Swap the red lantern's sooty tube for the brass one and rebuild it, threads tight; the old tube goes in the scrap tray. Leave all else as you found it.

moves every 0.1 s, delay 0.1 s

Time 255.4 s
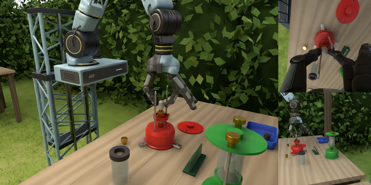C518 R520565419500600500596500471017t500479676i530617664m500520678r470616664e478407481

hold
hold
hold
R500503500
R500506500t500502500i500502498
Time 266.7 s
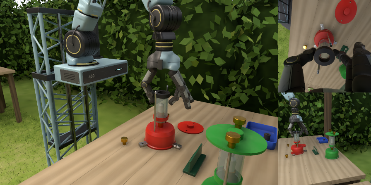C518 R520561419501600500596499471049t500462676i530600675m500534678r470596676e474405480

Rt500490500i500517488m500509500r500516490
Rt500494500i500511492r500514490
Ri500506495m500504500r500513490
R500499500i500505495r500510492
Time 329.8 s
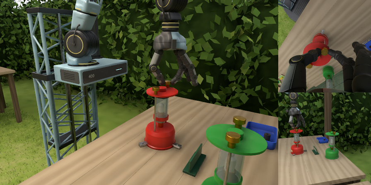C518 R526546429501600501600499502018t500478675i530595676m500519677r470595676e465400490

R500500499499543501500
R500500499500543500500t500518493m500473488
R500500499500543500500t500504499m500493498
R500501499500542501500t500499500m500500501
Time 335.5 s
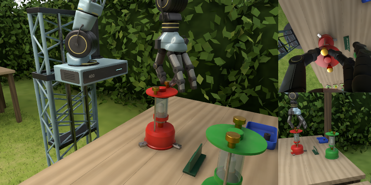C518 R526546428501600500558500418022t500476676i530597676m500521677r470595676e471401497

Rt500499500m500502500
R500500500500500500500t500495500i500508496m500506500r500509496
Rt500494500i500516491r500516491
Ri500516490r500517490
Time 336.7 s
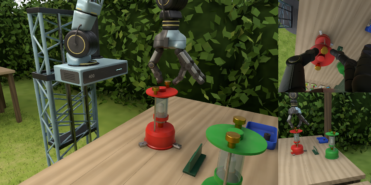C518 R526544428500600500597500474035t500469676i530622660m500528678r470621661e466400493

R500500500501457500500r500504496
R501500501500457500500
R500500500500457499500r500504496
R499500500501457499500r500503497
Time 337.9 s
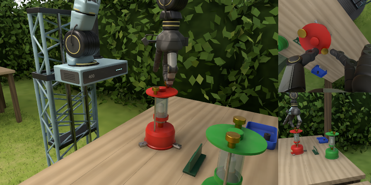C518 R526545429500600501485499599035t500469676i530623659m500528678r470620661e461400486

R500502500500467500500t500505500m500494500
R500501500500485499500t500505500m500494500
R500500500t500505500m500494500
R500500500500500500500t500501500m500500499
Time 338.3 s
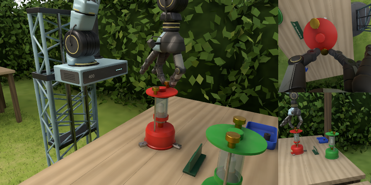C518 R526546429500600500442500581023t500475676i530624657m500522679r470620661e460400484

R500500500t500510496i500497503m500483493r500503497
Rt500520491i500493506m500468484r500499500
Rt500528487i500493506m500457476r500496503
R500499499500510500500i500492506r500495504
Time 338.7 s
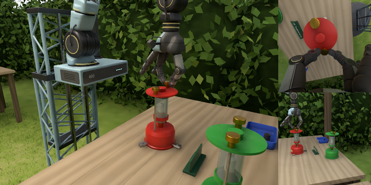C518 R526546429499600500442500581019t500477675i530622659m500520678r470618663e460400484

R500499499500527500500i500492506r500496503
R500499500499540500500i500492506r500497502
R500499500499544500500i500492505
R500499499500543500500i500492505r500499500
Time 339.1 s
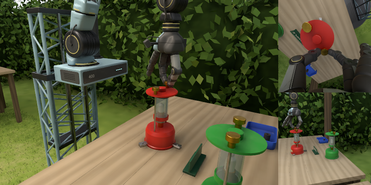C518 R526546429500600500474500596018t500478675i530612667m500519677r470609669e461400485

R500499499500543500500i500492505m500459477
R500499499500543501500i500492505e507500508
R500499500500543501500
R500499499499543500500
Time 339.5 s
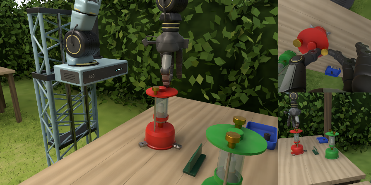C518 R526546429500600501538499592018t500478675i530602673m500519677r470603673e463400487

R500499499499543500500
R500499499500543501500
R500499499500543501500
R500499499499543500500
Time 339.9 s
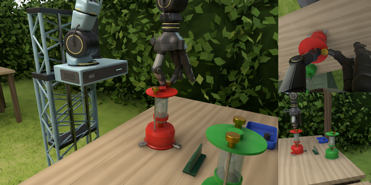C518 R526546428500600500583500556018t500478675i530599675m500519677r470602674e465400489

R500499499499543500500
R500499499500543501500e508502510
R500499499500543501500
R500499500500543500500t500524489m500462480r500506497
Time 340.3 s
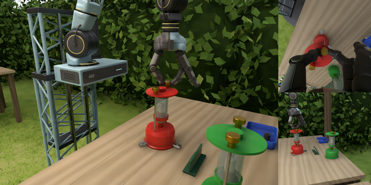C518 R526546428500600501599500485018t500478675i530599675m500519677r470602674e468401493

R500499499500544500500t500511496m500482493r500502499
R500499499500545501500t500500499m500500501r500499500
R500499500500536501500t500499500m500501500r500497502
R500500500500518500500
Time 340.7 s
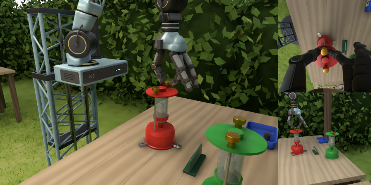C518 R526546428501600500568500427020t500476675i530599675m500519678r470604673e471402496

Rm500501499r500497502
R500500500t500499500i500505497m500503500r500503498
Rt500495500i500508495m500507500r500508495
Rt500493500i500514491r500513491
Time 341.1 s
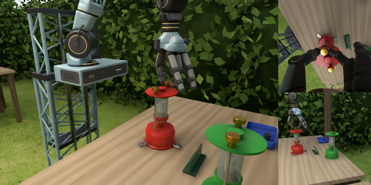C518 R526546428501600500555500417024t500474676i530600675m500522678r470602674e471402497

Ri500515490r500517488
R500499500500492500500t500499500i500515489r500512491
R500496500500474500500i500511491r500507495e496498498
R499494500500460500500i500507494r500505496
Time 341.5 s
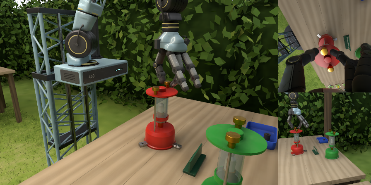C518 R526546428501600500560500420036t500469676i530617663m500528678r470616664e471402497

R500496501500456500500r500506495
R500499500500456500500
R500500500500457500500i500501499
R500500500500457500500r500502498
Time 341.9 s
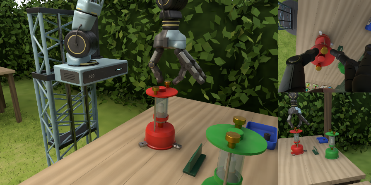C518 R526544428500600500596500471035t500470676i530624658m500528678r470622659e467400494

R500500500500457500500
R500500500501457500500r500502498
R500500500501457500500r500503497
R500500500500457499500e497499497
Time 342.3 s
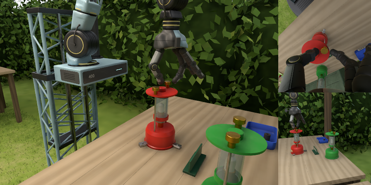C518 R526544428500600500593500536035t500470676i530624657m500528678r470622659e465400490

R500500501500457499500
R500500501500457500500
R499500499500457500500
R500500500500457500500
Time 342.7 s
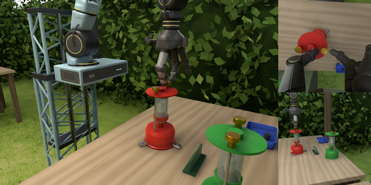C518 R526544429500600500551500586035t500470676i530624657m500528678r470622659e463400489

R500501501500457500500
R500502500501458500500r500503497
R499503499501458500500t500504500m500496500
R499503499500457499500
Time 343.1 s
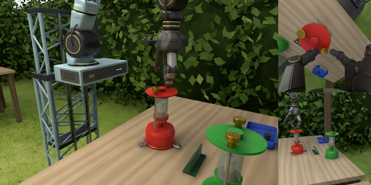C518 R526545429499600500488500599035t500470676i530624657m500528678r470622659e461399486

R500503501500464499500t500504500m500496500r500503497
R500501501500481500500t500504500m500496500
Rt500504500m500496500
R500500500500500500500t500504500m500496500
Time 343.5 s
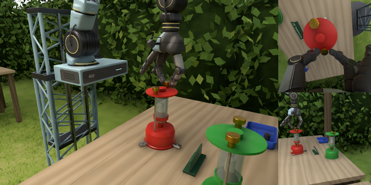C518 R526546429500600500443500582027t500474676i530624657m500524678r470621660e460400483

Rt500499500m500495500
Rt500508497i500498502m500487495r500502498
R500500500500507500500t500519492i500493506m500471486r500499501
R500500499500524500500t500529487i500493506m500460477r500495504e504501505
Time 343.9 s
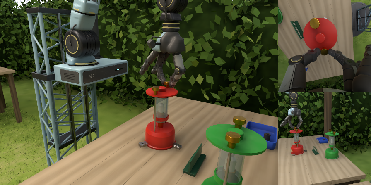C518 R526546429499600500442500581021t500476676i530624657m500520678r470620661e460400483

R500499499500538500500i500492506m500461478r500493505
R500499500500543500500i500492506m500460478r500492506
R500499500500543500500i500492506r500492505
R500499500499543501500i500492505r500492505
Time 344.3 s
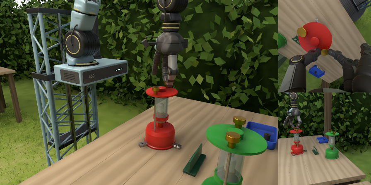C518 R526546429500600501495499600018t500478675i530613666m500519677r470612667e462400485

R501499500499543501500i500492505r500493504
R500499500500543500500i500492505r500493504
R500499499500543500500i500492505r500493504e506501508
R500499499500543500500
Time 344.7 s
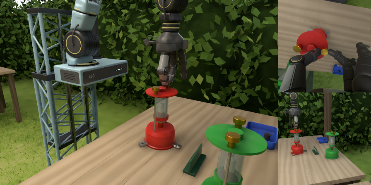C518 R526546429500600501550500586018t500478675i530605671m500519677r470604672e464400487

R501499500499543501500
R500499499499543501500
R500499499500543500500
R500499499500543500500
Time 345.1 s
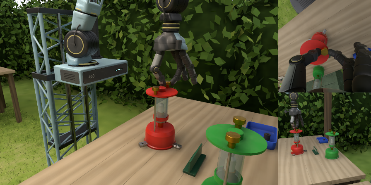C518 R526546428500600500593500537018t500478675i530599675m500520677r470599675e466401491

R500499499500543501500
R500499499499544501500e509501510
R500499499499545500500t500526489i500499500m500462480r500499500
R500500499500545500500t500513495m500480492
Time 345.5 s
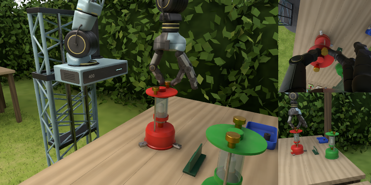C518 R526546428500600500596500472018t500478675i530599675m500519677r470599675e469401494

R500500499500545501500t500500499i500501500m500499500r500501500
R500500499500538501500t500499500i500501500m500501500r500501500
R500500500500520500500
Rt500501500m500501500
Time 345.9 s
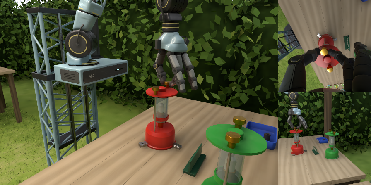C518 R526546428500600500556500417023t500475675i530600675m500521678r470600675e472402497

Rt500500499m500501500
R500500500t500496500i500503498m500505500r500503498
Rt500494500i500513492m500507500r500513492
Rt500494500i500515491m500505500r500519487
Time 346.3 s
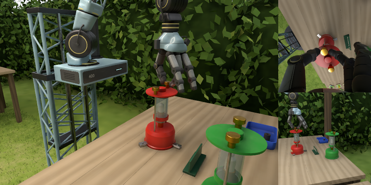C518 R526546428501600500556500417026t500474675i530600675m500523678r470600675e472402498

Rt500498500i500515490r500518487
R500499500500493500500i500511492r500512490
R500496500500476500500i500507494r500507494e495499498
R500494500500461500500i500505496r500504497e491498496
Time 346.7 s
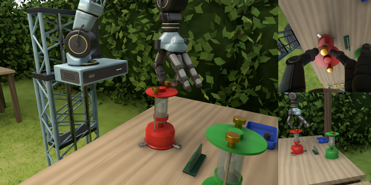C518 R526546428501600500559500419035t500469675i530618663m500528678r470620661e472402497

R500496500500456500500i500505496r500503498
R500499500500456500500
R500500500500457500500i500504496
R500499500500457500500
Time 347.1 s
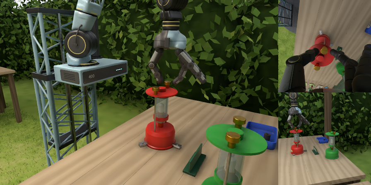C518 R526545428500600500597500478035t500470675i530623659m500528678r470625657e468401495

R500499500501457500500
R500500500501457500500
R500501500500457499500
R499500500500457499500
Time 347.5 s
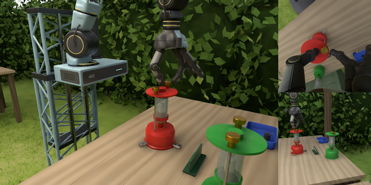C518 R526544428500600500591500542035t500470675i530625657m500528678r470625657e465400491

R499500500500458500500e498499497
R500500500500458500500
R500500501500457500500
R499500500500457500500
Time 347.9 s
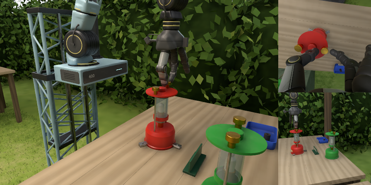C518 R526545429500600500546500589035t500470675i530625657m500528678r470625657e463400489

R500501500501457500500
R501503500501457500500t500499501
R500503500500457499500t500503501m500497501
R499503500500457499500t500504500m500496500
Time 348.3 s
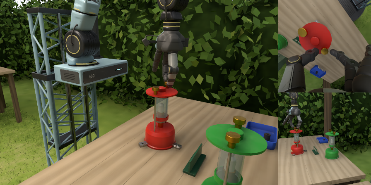C518 R526545428499600500481500598035t500469676i530625657m500528678r470625657e462400486

R499502500500463500500t500505500m500496500
R500502500500479500500t500505500m500495500
Rt500505500m500495500
Rt500505500m500495500
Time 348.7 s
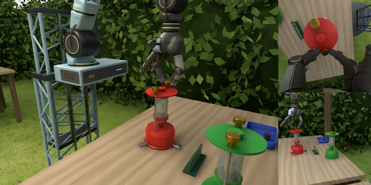C518 R526546428499600500442500581026t500474676i530625657m500523678r470625657e460400484

Rt500502499m500498499
R500500500500506500500t500512495i500496504m500481492r500497503
R500500500500522500500t500522490i500493506m500466483r500493506e505501505
R501499500500537500500t500528487i500493506m500458477r500493506
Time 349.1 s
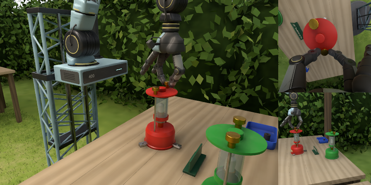C518 R526546428500600500448500586020t500477675i530623658m500520677r470623658e461400484

R501499500500543500500i500492506m500459478r500492506
R501499500500543500500i500492506r500492506
R501499500500543501500i500492506r500492506
R501499499500543501500i500492505r500492505
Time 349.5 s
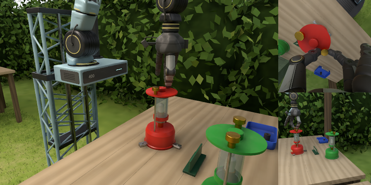C518 R526547429500600501510499600018t500478675i530613666m500519677r470613666e463400486

R501499499499543500500i500492505r500492505
R501499500499543500500i500492505r500493504
R501499499500543500500i500492504r500493504e506501509
R501499499500543500500
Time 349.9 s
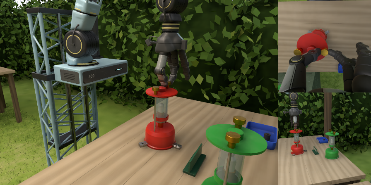C518 R526547429500600501569500573018t500478675i530603672m500519677r470604672e465400488

R501499499499543500500i500496502r500495502
R500499499499543501500i500495502
R500499499500543501500r500497501
R500499499500544500500r500496502
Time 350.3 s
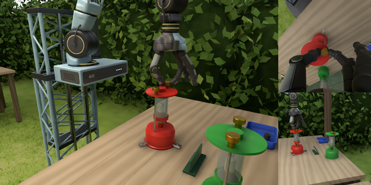C518 R526547429500600500597500523018t500478675i530598675m500519677r470598675e467401492

R500499499500544500500e508501510
R500499499500544501500
R500499499499545501500t500514495m500478491r500500499
R500499499499545500500t500501500m500499500r500502499
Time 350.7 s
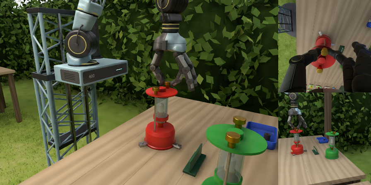C518 R526547428500600501587500450018t500478675i530595676m500519677r470594677e471401495

R500499499500539500500t500499500m500501500
R500500499500522501500
R500500499500507500500t500500499m500500499
Rt500500499m500501500
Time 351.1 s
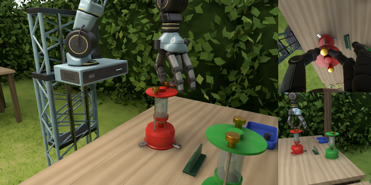C518 R526546428500600500555500417023t500475676i530595676m500521678r470597675e473402499

Rt500497499i500502499m500505500r500502499
Rt500495500i500515492m500506501r500514492
Rt500495500i500517491r500519489
R499499500500494500500t500497500i500516490r500519488
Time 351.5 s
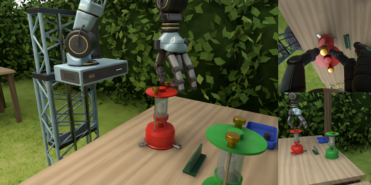C518 R526546428501600500555499417031t500471675i530603672m500526678r470605671e473402498

R500497501500477500500t500499500i500515489m500502500r500514490
R500494501500462500500i500513490r500509493
R500495500500456500500r500505495e491497493
R500498499500456500500i500505496e495499494
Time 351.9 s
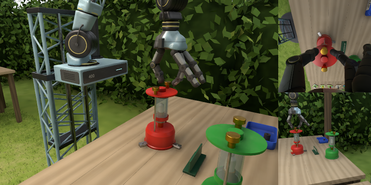C518 R526545428501600500584499445035t500469675i530621659m500528678r470622659e470401497

R500500500500457500500r500503497
R500500500501457500500r500503497
R499499500501457500500r500503497
R500500500500457500500r500503497
